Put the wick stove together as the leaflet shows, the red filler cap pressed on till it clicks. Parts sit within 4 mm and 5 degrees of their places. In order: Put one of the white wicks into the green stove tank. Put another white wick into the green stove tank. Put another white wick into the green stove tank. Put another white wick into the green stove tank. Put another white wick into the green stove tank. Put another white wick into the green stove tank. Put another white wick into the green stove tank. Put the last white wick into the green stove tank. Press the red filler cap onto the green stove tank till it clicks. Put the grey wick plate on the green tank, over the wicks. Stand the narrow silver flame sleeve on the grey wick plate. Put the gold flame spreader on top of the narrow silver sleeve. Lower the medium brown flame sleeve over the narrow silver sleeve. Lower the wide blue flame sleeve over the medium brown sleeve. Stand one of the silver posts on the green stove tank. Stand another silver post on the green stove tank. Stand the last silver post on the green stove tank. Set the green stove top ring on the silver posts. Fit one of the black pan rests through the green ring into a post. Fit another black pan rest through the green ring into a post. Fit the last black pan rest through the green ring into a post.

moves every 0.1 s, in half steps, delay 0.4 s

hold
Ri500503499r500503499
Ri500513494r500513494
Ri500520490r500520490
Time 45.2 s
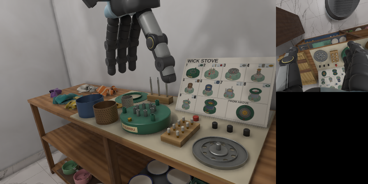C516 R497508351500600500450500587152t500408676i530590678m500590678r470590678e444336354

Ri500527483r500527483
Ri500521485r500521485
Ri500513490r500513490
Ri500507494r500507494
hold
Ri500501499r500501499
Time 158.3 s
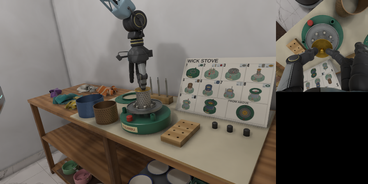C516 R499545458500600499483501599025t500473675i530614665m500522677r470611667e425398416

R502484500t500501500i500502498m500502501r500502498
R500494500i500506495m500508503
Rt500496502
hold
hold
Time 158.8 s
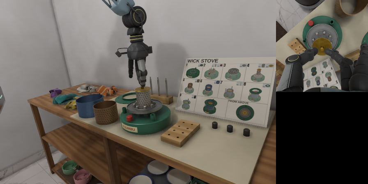C516 R499540459500600499483501599012t500478674i530618662m500513675r470617663e422396414

Rt500496502i500499501m500504501r500499501
Rt500480506i500491508m500520505r500491508
Rt500456506i500479515m500540505r500479515
Rt500442500i500471518m500556500r500472518
Rt500452495i500477513m500541497r500477513
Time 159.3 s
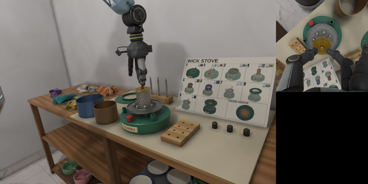C516 R499540459500600499483501599026t500474676i530625657m500523678r470624657e422396414

Rt500472493i500486507m500526495r500485507
Rt500487495m500512496
Rt500494497r500497501
hold
R500492500t500501499i500496500m500498499r500496500
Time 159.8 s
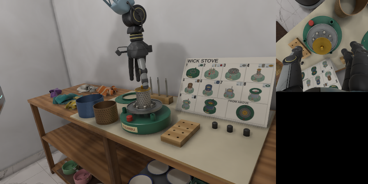C516 R499540459500600499483501599147t500413679i530594677m500584681r470594677e422396414

R500480500500504500500t500504500i500494500m500496500r500495500
R483482507500508500500t500504500m500496500r500496500
R451498522500514500500t500503500i500496500m500496500r500496500
R423520535500516500500t500503500i500496500m500496500r500496500
R412532539500514500500t500503499
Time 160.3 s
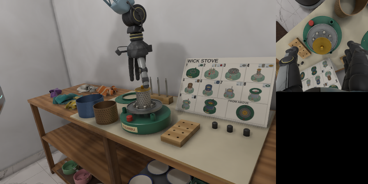C516 R499539459500600499483501599152t500410676i530588679m500588678r470588679e422396414

R410540537500512500500t500501500i500501500m500500499r500501500
R410542537500512500500t500508502i500497501m500496501r500496501
R408542539500514500500t500501500i500499500m500500499r500499500e465500536
R408542540502514500500t500504501i500498500m500498501r500498500e465502538
R410542539502512500500t500498498i500502499m500501499r500501499
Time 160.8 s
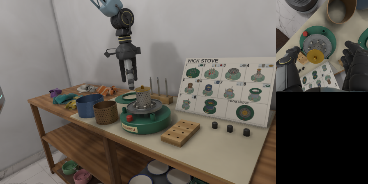C516 R483541465500600499495501600143t500415676i530582679m500582679r470582679e415393417

R412544539500510500500i500501499
R416546536500512500500
R423550535500516500500m500501500
R443548524502516500500t500499500
R472542511502510502500
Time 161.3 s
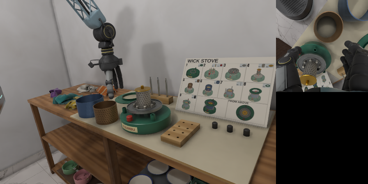C516 R458554476500600500507500600139t500418676i530581678m500581678r470581678e405393428

R493528503
R502512500
R500502500500500500500
hold
hold
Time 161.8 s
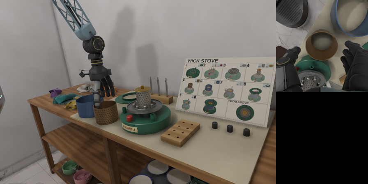C516 R446565481500600500517500598142t500416676i530581678m500582678r470581678e403398437

R500514498
R500528498
R500538498
R502536500
R500522500
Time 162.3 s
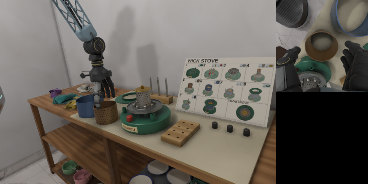C516 R446566481500600500517500598142t500416676i530581678m500582678r470581678e404399437

R500508500
hold
hold
hold
Rt500504500i500496500m500496500r500497500
